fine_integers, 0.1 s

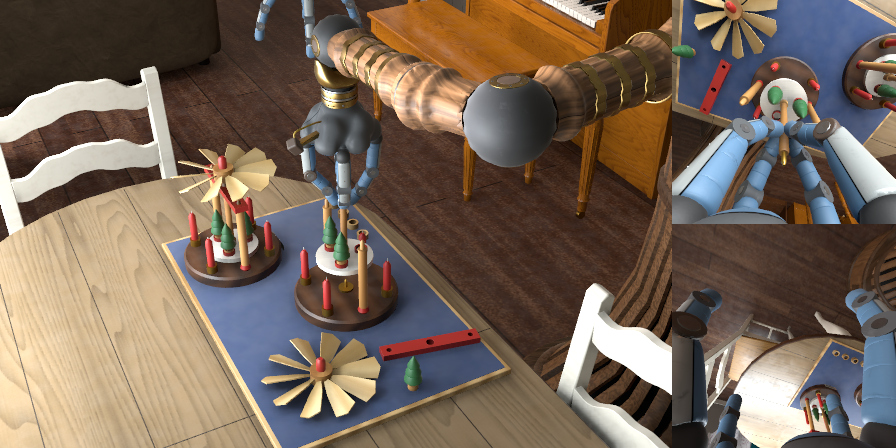R 685 -493 310, 0 0 -100, 0 100 0, 195, tips 0 -110 179, 109 0 179, 0 109 179, -109 0 179. L 655 90 239, -1 0 -100, 100 -2 -1, 6, tips 0 13 179, 14 0 178, 1 -12 179, -12 0 179. Camera 733 1381 1055, -4 -83 -56, -100 7 -3
68463,-49268,30986,4,-31398,-4,19540,0,-10961,17892,10938,2,17899,0,10939,17899,-10940,2,17898,65457,8961,23892,-22353,-21985,17,587,0,1345,17882,1377,15,17843,73,-1202,17941,-1194,-5,17896

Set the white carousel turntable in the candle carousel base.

68444,-49293,30982,3,-31407,4,19540,0,-10956,17894,10936,2,17900,0,10935,17900,-10936,2,17900,65516,8926,21013,-22690,-21740,17,0,0,82,17125,-296,-68,16861,-110,703,16827,585,-2,16812
